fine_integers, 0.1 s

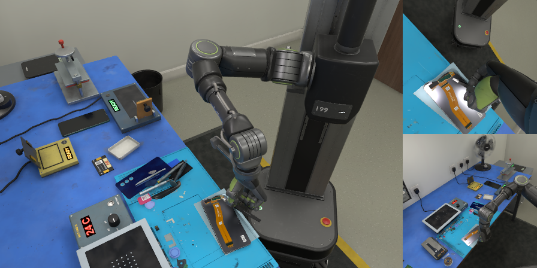R 448 -225 779, 53 -33 -78, -56 56 -62, 0, tips 18 41 97, 23 56 95, 7 50 61, -12 48 55, -26 45 51. Camera 934 -178 1502, -70 -19 -69, -26 97 -1
44801,-22528,77850,-10778,24317,-7754,0,1828,4148,9738,2267,5591,9534,689,5032,6106,-1233,4808,5528,-2638,4548,5114

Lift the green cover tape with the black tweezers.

44819,-22588,77825,-10783,24317,-7753,0,2480,5658,8717,2502,4490,8638,686,5034,6142,-1237,4819,5591,-2622,4554,5164
